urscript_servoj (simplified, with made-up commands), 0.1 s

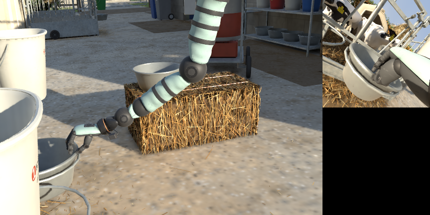R joints -6 8 54 -19 6 -10, 526 167 455, 48 24 -85, 76 38 53, 3, tips 15 35 124, 21 54 125, 5 52 125, -11 52 122, -30 58 109. Torso joints 77. Base. Camera -170 1169 1037, 30 -89 -34, -95 -30 -4
servoj([-0.1023, 0.1369, 0.9422, -0.3375, 0.0980, -0.1704])
rq_move(247)
set_thumb([0.015, 0.035, 0.124])
set_index([0.021, 0.054, 0.125])
set_middle([0.005, 0.052, 0.125])
set_ring([-0.011, 0.052, 0.122])
set_little([-0.030, 0.058, 0.109])
set_torso([0.077])
set_base([0.000, 0.000, 0.0000])

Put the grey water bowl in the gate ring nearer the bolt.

servoj([-0.0906, 0.0748, 1.1045, -0.3417, 0.0036, -0.1304])
rq_move(197)
set_thumb([0.015, 0.025, 0.124])
set_index([0.022, 0.065, 0.125])
set_middle([0.005, 0.065, 0.125])
set_ring([-0.012, 0.065, 0.122])
set_little([-0.032, 0.066, 0.110])
set_base([0.000, 0.000, -0.0001])
